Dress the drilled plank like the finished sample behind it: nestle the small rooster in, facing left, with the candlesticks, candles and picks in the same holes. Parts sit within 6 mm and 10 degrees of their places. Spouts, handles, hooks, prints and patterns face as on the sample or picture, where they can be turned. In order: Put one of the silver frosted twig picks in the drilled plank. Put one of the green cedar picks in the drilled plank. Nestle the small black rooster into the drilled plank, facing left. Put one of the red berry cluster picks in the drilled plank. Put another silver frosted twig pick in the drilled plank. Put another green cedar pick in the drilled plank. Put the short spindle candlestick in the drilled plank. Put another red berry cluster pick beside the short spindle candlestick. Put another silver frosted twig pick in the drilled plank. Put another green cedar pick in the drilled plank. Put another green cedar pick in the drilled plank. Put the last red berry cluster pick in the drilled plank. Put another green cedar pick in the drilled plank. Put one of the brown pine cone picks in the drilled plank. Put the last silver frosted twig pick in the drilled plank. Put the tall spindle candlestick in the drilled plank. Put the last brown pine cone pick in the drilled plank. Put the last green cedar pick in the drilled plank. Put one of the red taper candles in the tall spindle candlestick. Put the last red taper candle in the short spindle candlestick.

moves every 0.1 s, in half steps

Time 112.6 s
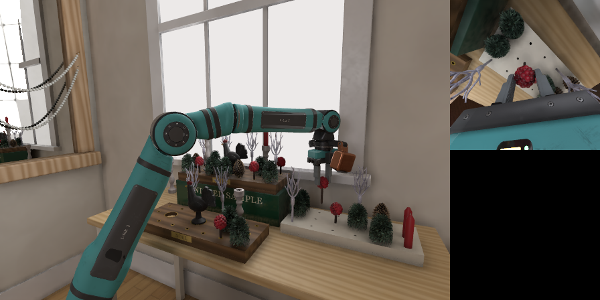C509 R589568472501600501592499538041

R446458388
R433468392
R420472399
R404480415
R392486433
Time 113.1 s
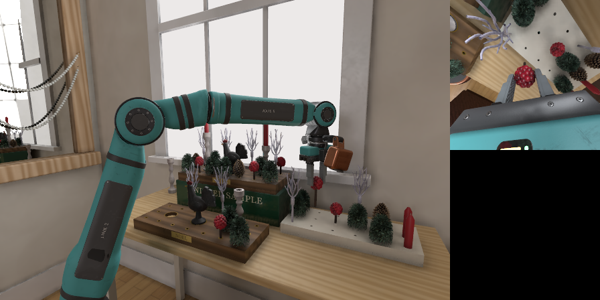C509 R572562450500600500592500538041

R380496460
R373502483
R370510507
R372516524
R378526539
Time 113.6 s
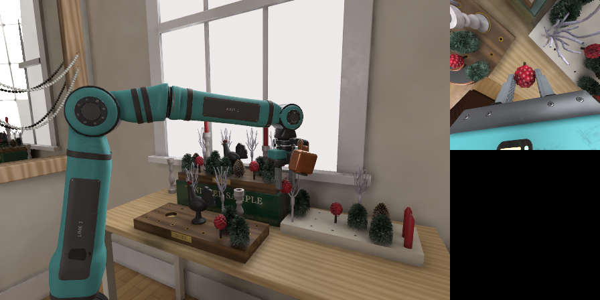C509 R545565448500600499592500538041

R385534547
R398544551
R415552547
R441554533
R465552520
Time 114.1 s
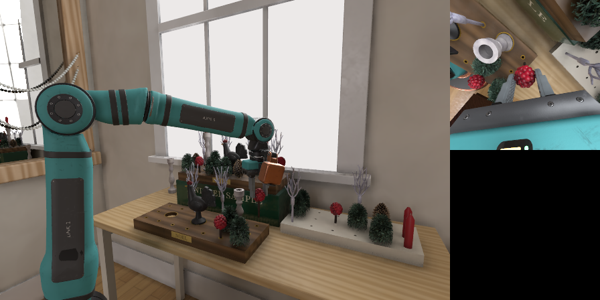C509 R526576458500600499592500538041

R485542508
R494532503
R498518500
hold
hold
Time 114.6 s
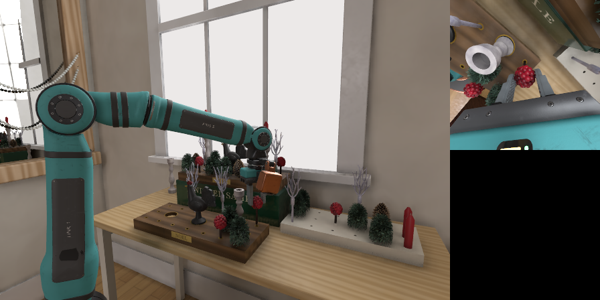C509 R525581459500600500592500538041

R498496500
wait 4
R496500499
R496502499
R496504499
R498506500
R498508500
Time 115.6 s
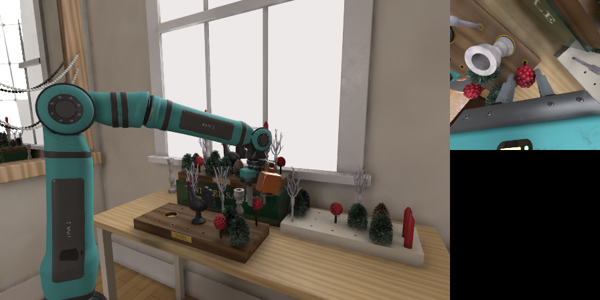C509 R525582459500600500592500538041

R498510500
R498510500
R498512500
R498512500
R498512500
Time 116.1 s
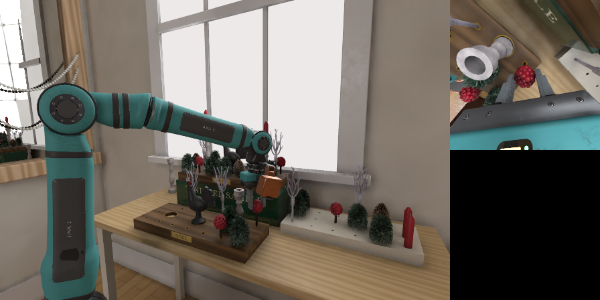C509 R525585459500600500592500538041

R498512500
R498510500
R498510500
R498510500
R496512499
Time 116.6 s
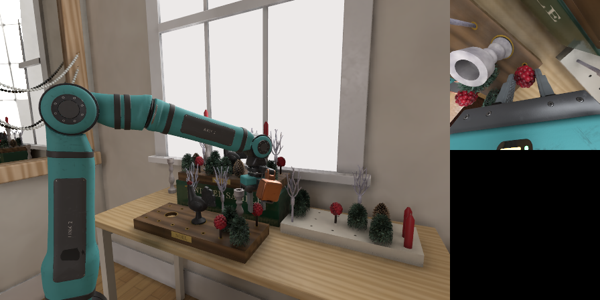C509 R525588459500600500592500538041

R496508499
hold
hold
R498498500
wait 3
R498498500500500498510
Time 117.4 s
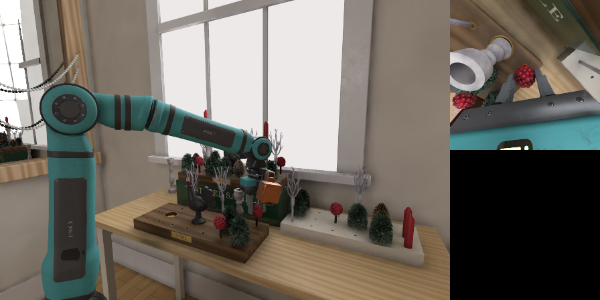C509 R525590459500600500592500538041

hold
hold
hold
hold
hold
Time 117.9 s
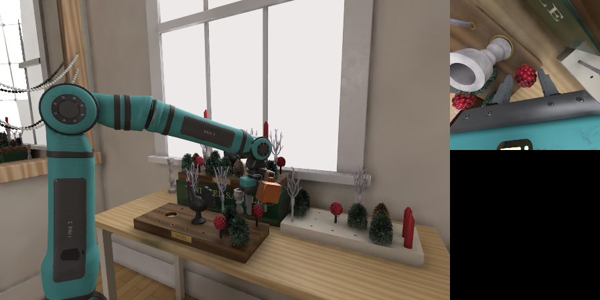C509 R525590459501600500592500538051

hold
R498486500
R498472500
R498450498502500500500
R499434494506502503500
R504422486515506506500
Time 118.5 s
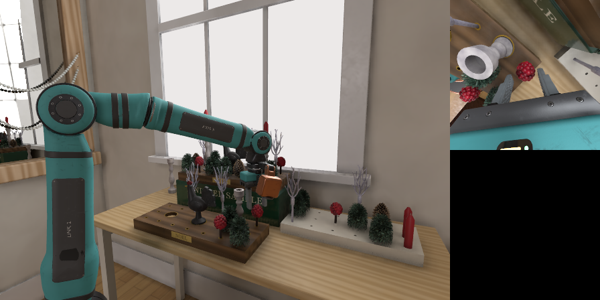C509 R525583458500600501592500538051

R511422477525510509500
R518434470535512513500
R521448466539512513500
R523460467541514513500
R526464469541514511500
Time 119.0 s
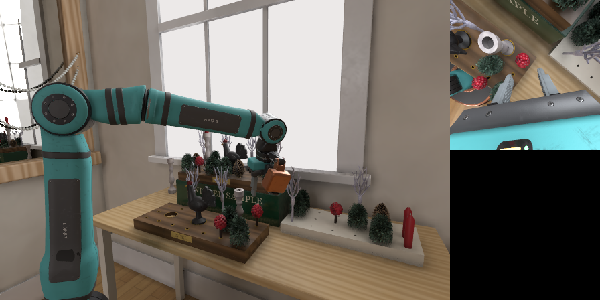C509 R529570452492596525595500530051

R528470471541514511500
R532474472541514509500
R536476474541514509500
R541478477541514507500
R554480485539514507500
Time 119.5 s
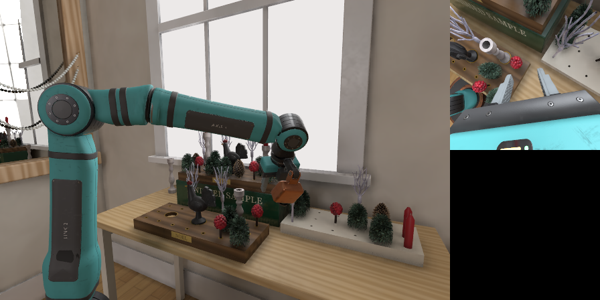C509 R537564447489583555598500519051

R569484495536512505500
R589498516524508503500
R596514535
R587530548504502501500
R564540547
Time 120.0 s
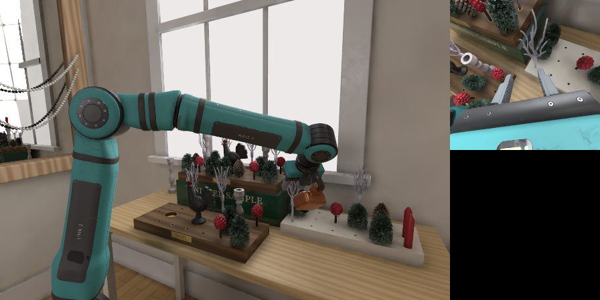C509 R556565451490572569599500514051

R536538533
R518530518
R505516507
R500506502
hold
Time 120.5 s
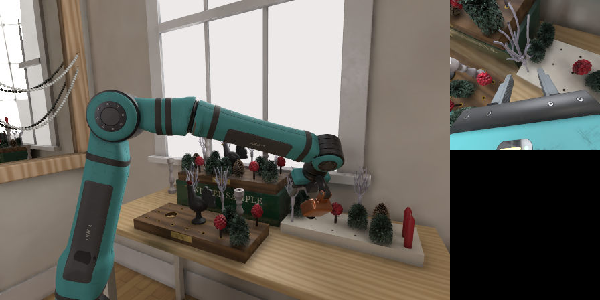C509 R561572455491572569599500513051

hold
hold
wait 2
R497504506500500500479
R496510512
R495524526
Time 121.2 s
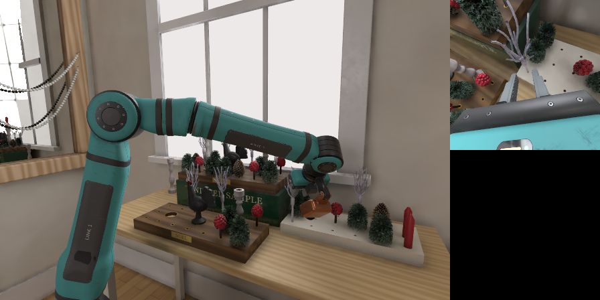C509 R561573456491572569599500513030

R491534535
R490542543
R492544543
R493540539
R493534535
